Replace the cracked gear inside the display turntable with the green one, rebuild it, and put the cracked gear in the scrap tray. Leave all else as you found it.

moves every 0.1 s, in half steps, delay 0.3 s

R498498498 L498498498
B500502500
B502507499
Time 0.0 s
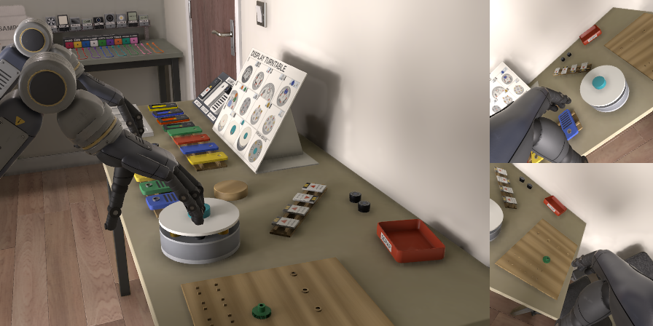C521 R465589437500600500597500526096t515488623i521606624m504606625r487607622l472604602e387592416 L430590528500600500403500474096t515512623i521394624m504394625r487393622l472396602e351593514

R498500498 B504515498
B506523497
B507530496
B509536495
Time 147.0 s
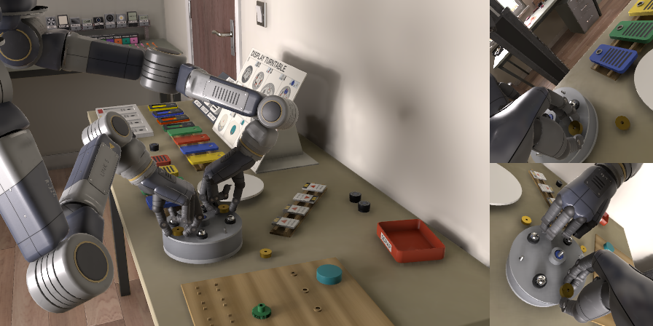C521 R464631506499600500599501517019t515530624i523564625m506563625r490540565l479539559e435606427 L486631531500600500600500507018t515470625i524437626m506437625r490460566l478460559e453566572

R500498502502398500500l501501498 L500498502500400500500t501488497i499508498r500500497l501500498e448532582
R498500502502402500500r500500497l501501498 L498498502500404500500t501487497i498509498m500507498r500500497l500500498
R498500500502410502500i499491497r500500497l500500498 L498498502498410500500t501485496i498510498m500508498r500500497l500500498e439532571
R498498500500416502500l500500498e554408494 L498498502498416500500t501485495i498510497m500508497l500500498
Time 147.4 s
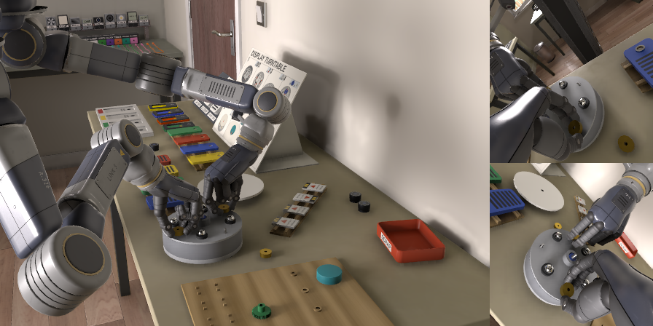C521 R464631506500600499570501572015t515532624i523564625m506562624r490540562l479540556e442588408 L486631531500600501576499564016t515469624i524438625m506438625r490460562l479460556e445572588

R498498502500420500500 L498500502500420500500t501486495i498509497m500507497r500499497l500499498
R498500502502420500500i499490497r499501498l500501498 L498500502500420500500t501492498i498506498m500504498l500499498
R498498502502414502500 L498500502500414500500t501494499i499505499m499503499e441518541
R496498502500408502500 L498500502500408500500t501495499i499504499r500499499l500499499e440530527
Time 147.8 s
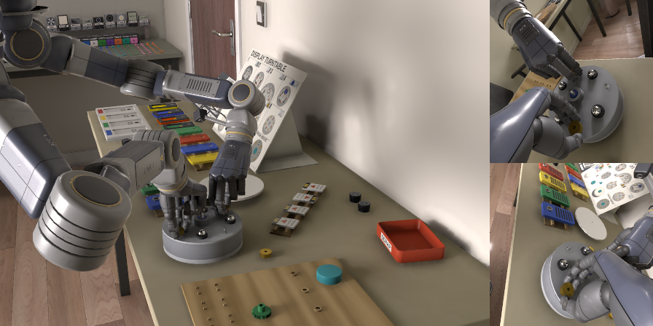C521 R465631506500600499510501600015t515533624i523564625m506562624r491540559l479540553e453569405 L486631532500600500520500598015t515469624i525438626m507438625r490460559l479460553e431579602

R496498502500406500500t501517495r500502499l500501499 L498500502502408500500r499498500e444544508
R496498500502408500500 L498500502502410500500t501495499m500503499
R496498500502412500500 L498500502500412500500t501496499i499504499m500502499l500500501
R496500500500418500500t501516494r500501499 L498500502500416500500r500500501l501501502
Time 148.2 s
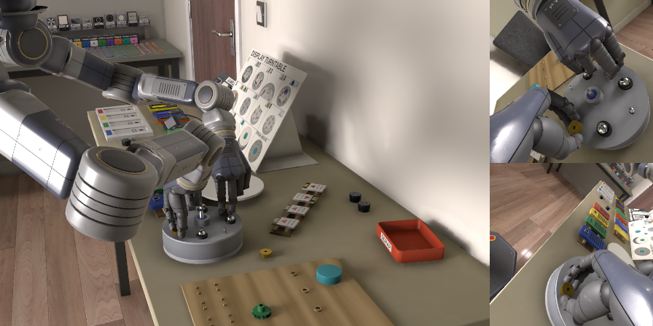C521 R465631507500600499447501585015t515533624i524564625m506562624r490541557l478541552e461568416 L486631532500600500456500590017t515470624i525438626m506438625r490459557l478459552e419586608

R496498500498438500500t501515495i499492497m500495498e527484562 L498500502500438498500t500496499r500500502
R496498498500470500500t501514496i499492498 L498498502502470498500
Rt501513496i499493498m500496499 L498498500502492500500t500495499r500500501
L500500500
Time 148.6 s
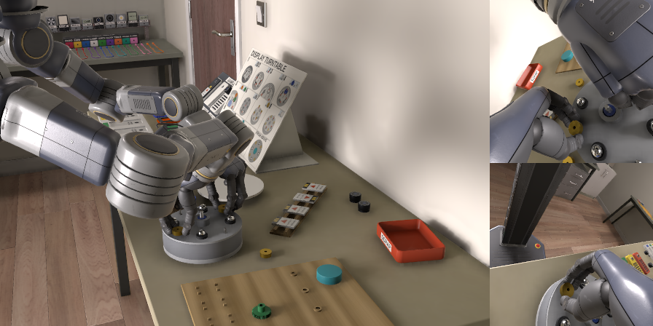C521 R465631507500600500407500537015t515532624i524563625m506562624r490542556l478542551e468567431 L486631532499600499412500547017t516470624i524438626m506438625r490458558l478459553e413594603

hold
Rt502513496
R498500498498504500500t501506498i499497499m500498499 L498500502500504500500t500497499i499502499m500501500
R498500498498512500500t499500500i500499500m500500499 L498498502500512500500t500499500i500501500m500499500
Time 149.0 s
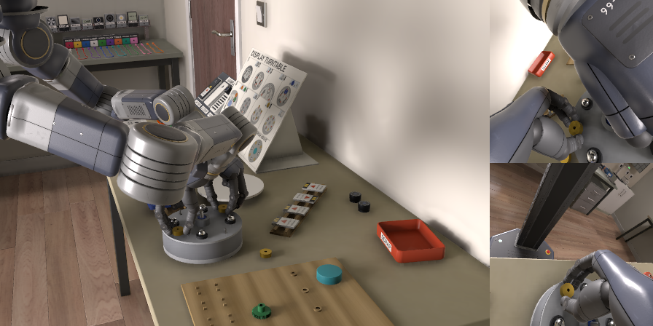C521 R465631507500600501405500530016t514532624i524563625m506562625r490543556l478542551e468567432 L486631532500600500408500540017t516470624i524438626m506438625r490458559l479460554e414595603

R498498498500528498500t500499500i500502500m500502500 L498500502500528500500t500502500i500499500m500498500
R498498498500548498500t500498500i500503500m500503500 L498500502502548500500t500503500i500498500m500497500
R498500498500568500500t501497500i500504500m500504500e473510440 L498500500502566500500t500505500i500496500m500496500
R498500498500580500500 L498500500500580500500t500503500
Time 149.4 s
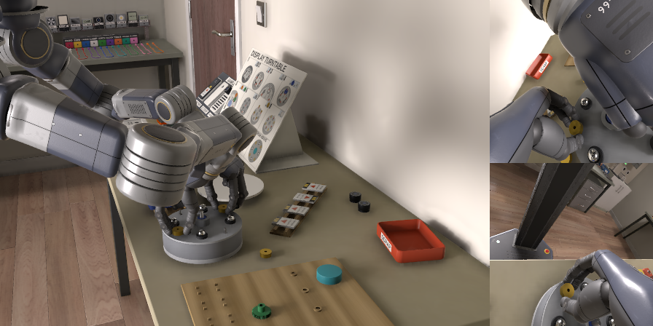C521 R465631507500600500408500540019t513530624i524564625m506563624r490543556l478542551e467567429 L486631532500600500413500550019t516471624i525437626m506437625r490458559l479460554e414593604

R500500498500586500500i500501500m500501500e460504427 L500500500498588500500i500498500
R500498498502590500500t501498500m500501501r500500503l500498504 L500500498498592500500i500498500m500499500
R498498498500590500500r500499503l500499503e467486442 L498498496500590500500i500499499
R496498498500584500500r500498507l501498506e471494458 L498498496500584500500
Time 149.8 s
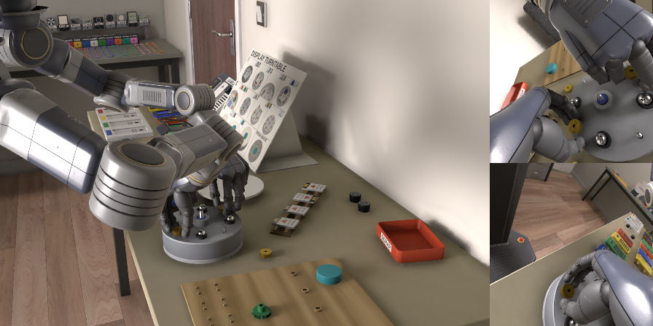C521 R465631507500600499444501583025t514527624i524568625m506567624r490543556l478542551e460569415 L486631532500600501453499588027t516475624i524432626m506433625r490458559l479460554e419584608

R496500498500580500500r500499504l500500503e464528471 L500498498500580500500i500498500r500500501l500500501
R496500500500578500500l500500503e459554483 L500498500500578500500i500499500m500499500r500500502l500501502
R498500498500578500500i500501500r500500502l500500502 L498500498500578500500t499500500i499500500r500500503l501502503
R500498500500582498500 L498500498500582498500r500500503l501502503
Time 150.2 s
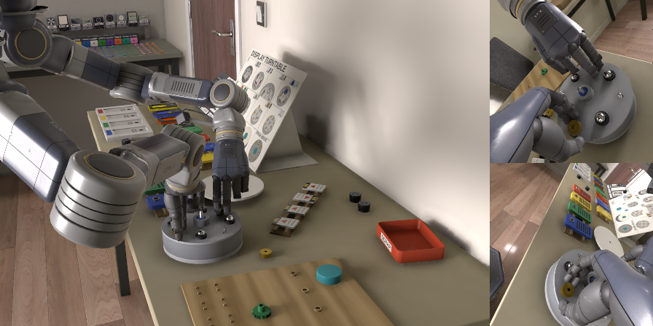C521 R464631507500600499505501600026t515526624i524567625m506568625r490541562l478540556e452570405 L486631532500600501516500599028t516475624i524431625m506433625r490458559l479460554e432579601

R500498500500588498500r500500502 L498500498500588498500
R500498500500592498500r500500502l500500501 L498498500500592500500i500501500r500500502l500500502
R500500500498594498500 L498498500500592500500r500500502e554462418
R498500500498592500500e483574592 L498498500500588500500
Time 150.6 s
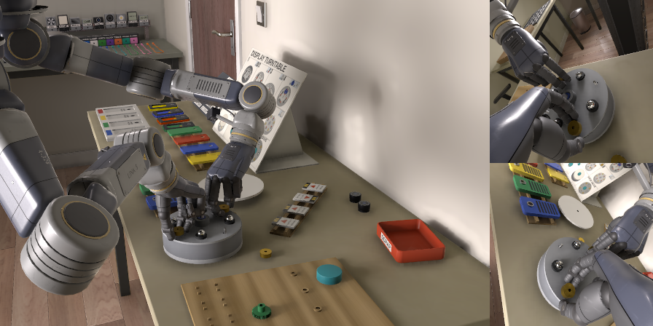C521 R464631507499600500562500578027t515526624i524568625m506568625r490541564l478540558e442588408 L486631532500600500571500571028t515475624i524431625m506432625r490458563l479462557e444573588

R498500500498584500500r500499501l501499501 L498498500500582500500m501500500r500501501l500500501
R496502498498560500500 L496500500500560500500r500501501
R496504498496526500500
L498500500r500501501
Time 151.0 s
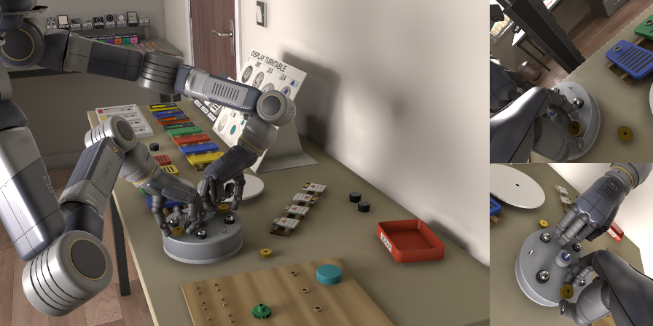C521 R464630507500600501597500522027t515526624i524568625m506568625r490541565l478540559e436604426 L486631531500600500599500512028t515475624i524432625m506432625r490459565l479461559e453566573

hold
R498500500500500500500
hold
Rt500505500i500496500m500495500 Lt500495500i500505500m500505500
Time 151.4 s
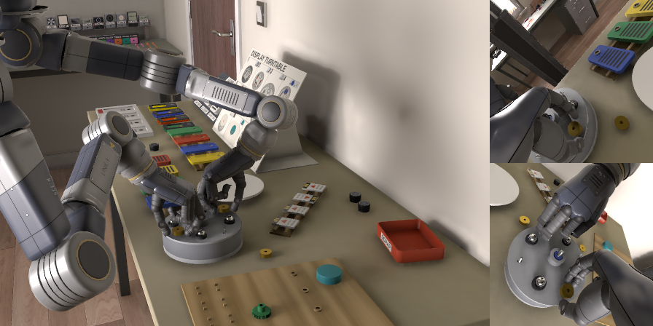C521 R464631507499600500599501511027t515526624i524568625m506568625r490540566l479539560e436606430 L486631531500600500600500501028t515475624i524432625m507432625r490460566l479462559e453566570

hold
R498498500500498500500i500496500m500495500 Lt500495500i500505500m500505500
Rt500500499i500501500m500499500 L498498500500498500500t500497499i500502499m500501499
R498500500500496498500t501507498i499497499m500497498r500500499l500500499 L498498500500496500500t501490497i499505498m499504498r500500498l500499499
R498500500500490498500t501515496i499494498m499494497r500500497l500500497 L498500500500490500500t502484495i499508497m499507497r500500497l501499497
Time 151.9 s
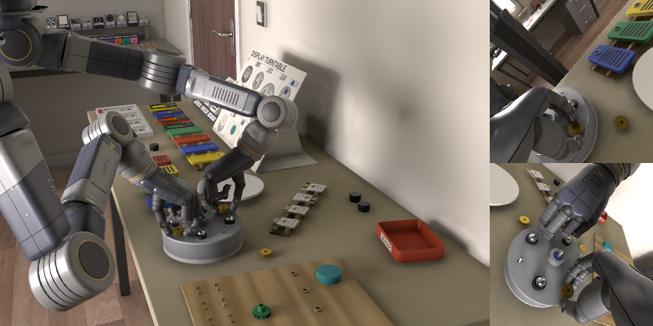C521 R464631507499600500599501511020t515529624i524565625m506563625r490540566l479539560e436606430 L486631531500600500600500501020t515471625i524436626m507436625r490460566l479462559e453566570

R500498500500476500500t501516496i499492498m499493497l501500497 L498498500500476500500t502484495
R500498500500442500500r500500497e517460434 L498498500500444498500i499508498r500500497
R502498500500412500500t501516494i499493498m500493497r500500497l501501497 L498498502502412498500t502484495i498509498m500506498r500500497l501500498e471524568
R500498500500398500500t502517494 L498498502500398500500l500500498
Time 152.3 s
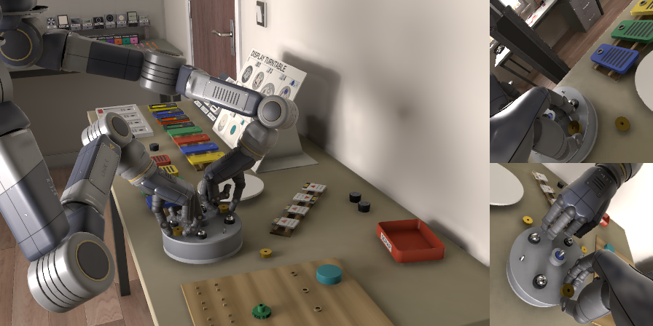C521 R464631507500600500598500521016t515532624i523564625m506562624r490540563l479539557e436605427 L486631531500600500599500511016t515469624i524437625m506438624r490460563l479461557e453567572

R500500500500398500500r500500497 L498498502498398500500t502483494i498510497m500507497r500500497l500500498e448532584
R498500500500404500500i499493498r500500497l500500498 L498498502500406500500l500500498
R498498500502410502500l500500498 L498498502500412500500t502484495i499509497r500499497l500499498
R500498500502416502500r500501498l500500498 L498498502500416500500e438530559
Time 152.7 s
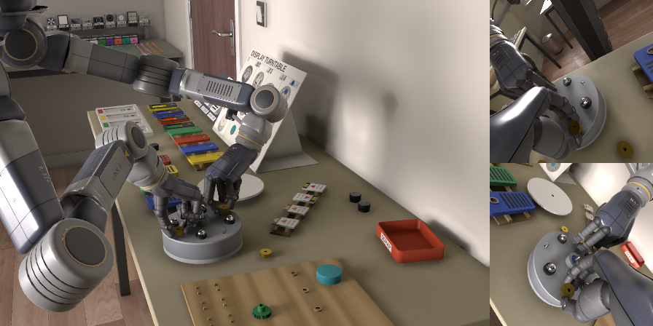C521 R464631507500600499561501579015t515532623i524564625m506561624r490540560l479540554e443587408 L486631532500600500569500573016t515468624i523437625m506438624r490460560l479460554e444573589

R500498500502422500500e539442511 L498498502500420498500
R500498502500422500500 L498498502500422498500t501486496m500506498r500499498l500499498
R500498502500416500500t501515495i499492497r499501499l500501499 L498500502500416500500
R498498502502410500500 L498500502500410500500t501487496m500505498
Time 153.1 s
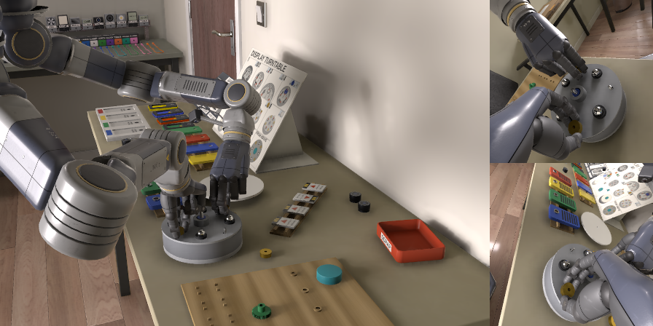C521 R465631507500600499502501600015t515533623i524564625m506562624r491541558l479540552e453568405 L486631532500600501512499599015t515468624i524437625m506438624r490459558l479460553e431579602

R498498502502408502500 L498500502500410500500i498508497r499498499l500499500e447540510
R496498502500408500500i498492498r500501499l500501499 L498500502500410500500t501488496
R496498502500412500500e542488579 L498498502500412500500i499508498
R496498500500416500500t501513496i498494498m500495498r500501499 L498498502500416500500t501487496i499508498
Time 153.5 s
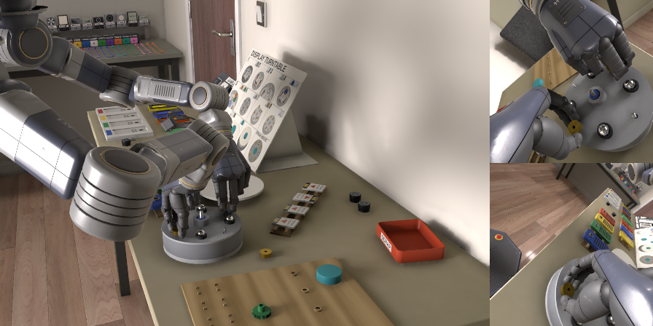C521 R465631507500600500440500580015t515533623i524564624m506562624r490541557l479541551e460569416 L486631532500600500449500586016t515468624i524437625m507438625r490458556l478459551e418586608

R496498500500438500500t501515495i499492498m500494498r500501499 L498498502500436498500t501485496i499509498m499506498
R496498500500470500500t500510497i499495499m500496499 L500498502500470498500i498509497
Rt500512496i499494498 L500498502502492500500t501486496
Rt501514496i499493498m500494498 Lt501487496i498508497m500504498
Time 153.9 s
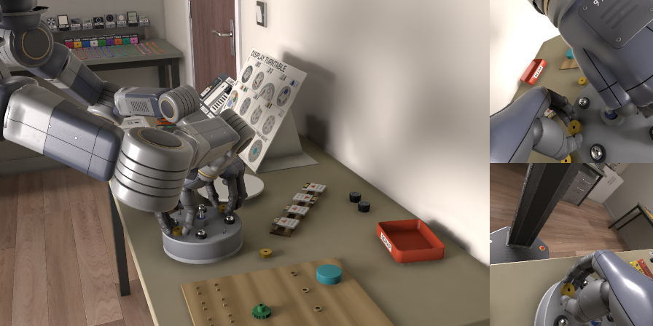C521 R465631507500600500406500533015t515532623i523564625m506561624r490542556l478542551e468567431 L486631532500600499410500543016t515468624i524437625m507438624r490457556l478458551e413595603

Rt501517494i499492497 Lt501489497i499506498m500503499
R498498500500506500500t501508498i500496499m500497499 L500498502500506500500t500494498i500503499m500502499
R498498498500512500500t501500500i500501500m500501500 L498498502500512500500t500499500i501500500m500501500
R498498498500528498500t500498500i500502500m500502500e492498475 L498500502500528500500t500501500i500499500m500499500
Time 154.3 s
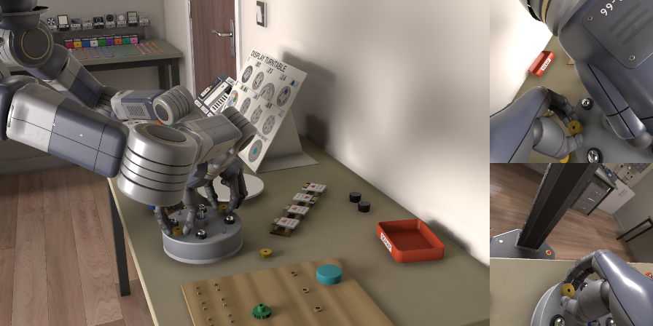C521 R465631507500600500405500530015t515532624i523563625m506561625r490543556l478542551e468567432 L486631532500600500408500540016t515469624i524437625m506438625r490457556l478458551e413595603

R498498498500548498500t500497500i499503500m500503500 L498500500502548500500t499503500i499498500m500497500
R498500498500566500500i499503500m500503500 L498500500502568500500t499504500i499497500m500496500
R498500498500582500500e464508429 L498500500500584500500i500497500
R500500496500590500500t501498500i500500501m500503500r500499502l500499501 L500498498498590500500e540466501
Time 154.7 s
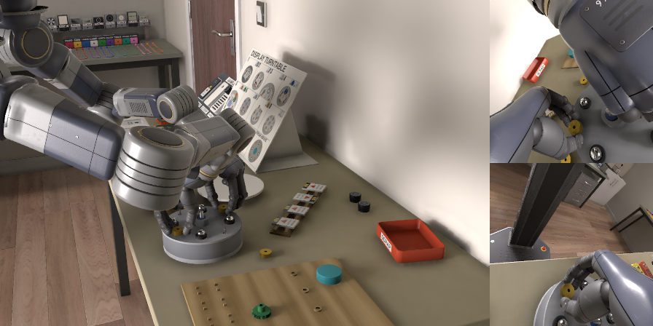C521 R465631507500600500413501550020t514530624i524566625m506564625r490543556l478542551e466568426 L486631532500600500419500558019t515470624i524434625m506437625r490457556l478458551e414591606

R500498496500592500500i500499500m500502500 L500498498498592500500t500501500
R498498498500590500500i501500500r500498503 L500498496500590500500i500501500r500501501l500500501
R498498498500584500500m500501500r500498503l501499505e471498458 L500498498500584500500t500501500i500501500m500499500r500502504l500502503
R498498498500578500500r500498503e466526471 L500498498498580500500l500501503
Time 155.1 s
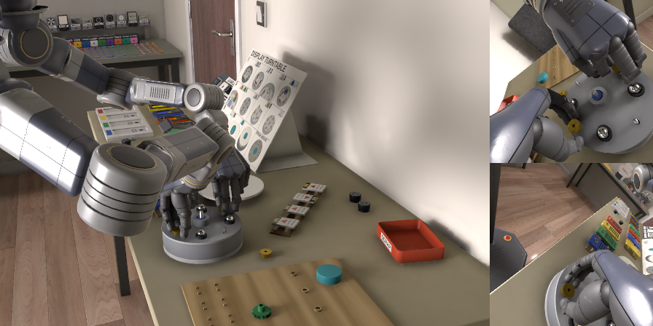C521 R465631507500600499461501592024t515527624i523567625m506567625r490542557l478541551e457568411 L486631532500600500471499596026t515473624i524432625m506434625r490457556l478458551e422584607

R496500500500578500500t500499500r500498503 L500498498498578500500m500499500r500503504l501501504
R496500500500578500500r500500502 L498498498500578498500m500499500r500501505l501500502
R498498500500582498500r500500502l500500502e453590516 L498500500500582498500i500499500l501502504e561464439
R500498500500590498500r500500502 L498500500502588500500r500499503
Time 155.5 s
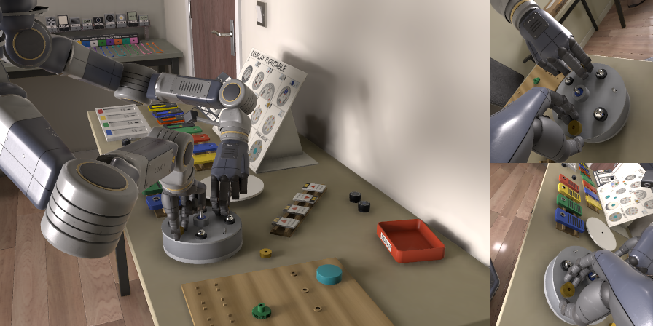C521 R464631506499600499521501598026t515527624i524567625m506568625r490539561l479540556e450573404 L486631532499600500531500595026t515474624i524433625m506433625r490459560l478459554e435579598

R502498500500594498500r500500502 L498498498502592500500r500500502l501501503
R500500500498594498500r500500502l500500502e474588580 L496500498500594500500r500500502l500500502
R498500500498590498500 L498500500500588500500
R498500500498582500500i500501500r500500502e487558591 L498498500500580500500l500500501e527472438
